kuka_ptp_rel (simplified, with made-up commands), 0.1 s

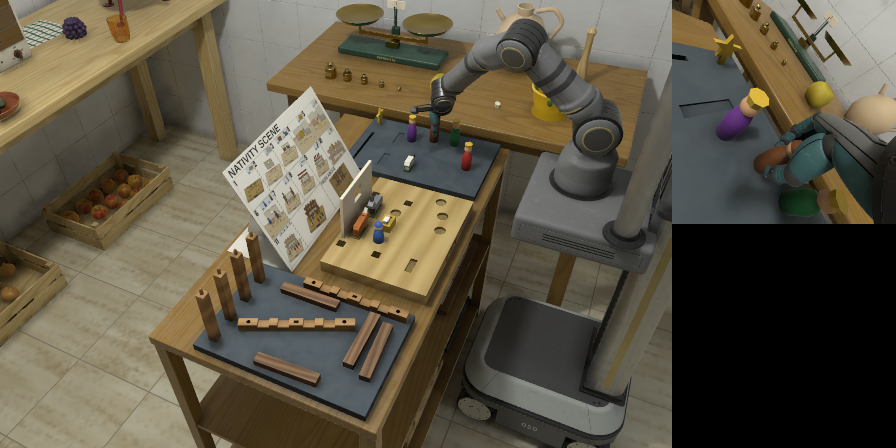R joints -12 41 -28 105 -37 24 94, 500 -180 60, -1 0 -100, 34 -94 0, 23, tips 13 20 105, 18 56 106, 4 55 106. Torso joints 525. Base. Camera 35 1281 1052, 37 -65 -67, -89 -45 -5

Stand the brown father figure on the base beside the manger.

PTP_REL {A1 0.10, A2 -0.41, A3 0.10, A4 -0.02, A5 0.06, A6 0.33, A7 -0.33}
GRIP(7.7)
